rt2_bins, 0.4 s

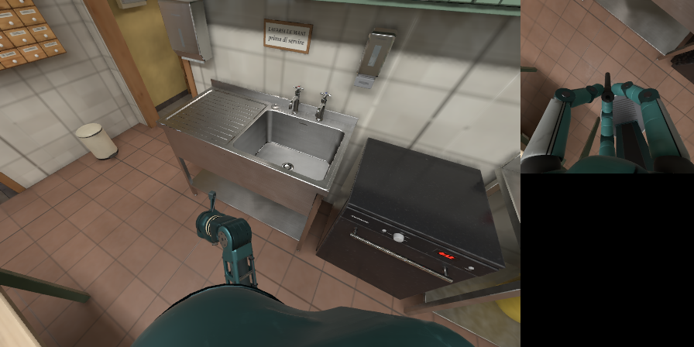R 439 -24 1008, 39 -3 -92, -70 -66 -27, 14, tips 0 -15 152, 14 8 152, -13 7 152. Base. Head -26 49. Camera 99 -34 1643, 60 -29 -75, -43 -90 0

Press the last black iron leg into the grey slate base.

0 128 128 128 128 128 128 255 128 128 128 128 128 128 128 128 128 188 132 154 128 128
